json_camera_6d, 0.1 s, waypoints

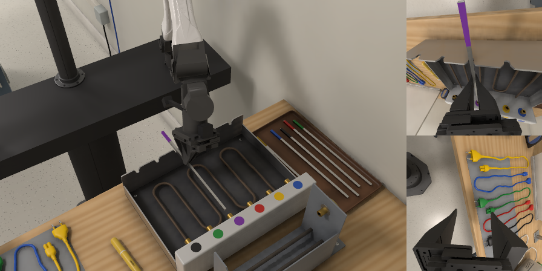R -510 195 996, 51 74 44, 24 38 -90, 75. L -40 59 1106, 3 93 36, 81 -24 54, 5. Camera 926, -2 -66 -75
{"right": {"position": [-0.510, 0.195, 0.996], "rotation": [0.828, -0.560, -0.019, 0.235, 0.378, -0.895], "gripper": 0.075}, "left": {"position": [-0.040, 0.059, 1.106], "rotation": [-0.586, -0.273, 0.763, 0.810, -0.237, 0.536], "gripper": 0.005}}

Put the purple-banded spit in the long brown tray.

{"right": {"position": [-0.510, 0.195, 0.996], "rotation": [0.828, -0.560, -0.019, 0.235, 0.378, -0.895], "gripper": 0.075}, "left": {"position": [-0.030, 0.025, 1.077], "rotation": [-0.576, -0.267, 0.772, 0.817, -0.225, 0.532], "gripper": 0.002}}
